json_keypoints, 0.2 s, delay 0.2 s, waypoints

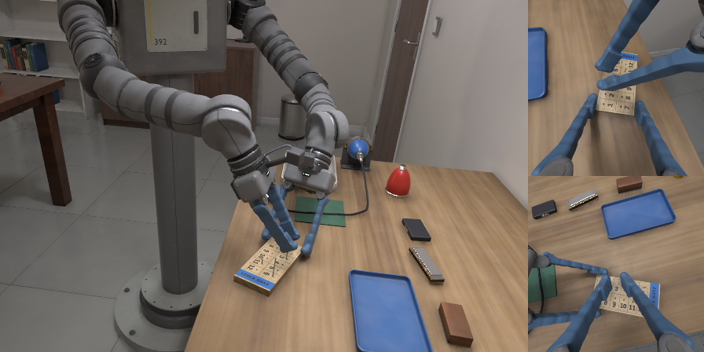R 764 9 862, 32 39 -86, 77 -64 0, 18. L 720 35 823, 34 -52 -79, -84 -54 0, 74. Camera 1280 -342 1303, -78 44 -45, 46 89 6
{"right": {"points": [725.3, -37.8, 965.3, 749.5, 21.0, 861.8, 778.6, -3.4, 861.7]}, "left": {"points": [679.5, 97.1, 917.5, 680.8, 9.4, 823.1, 759.3, 60.3, 823.3]}}

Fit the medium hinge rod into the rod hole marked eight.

{"right": {"points": [725.5, -37.7, 949.8, 751.7, 19.2, 846.2, 777.0, -2.0, 846.2]}, "left": {"points": [679.6, 97.1, 917.5, 677.5, 7.1, 823.2, 762.8, 62.4, 823.4]}}
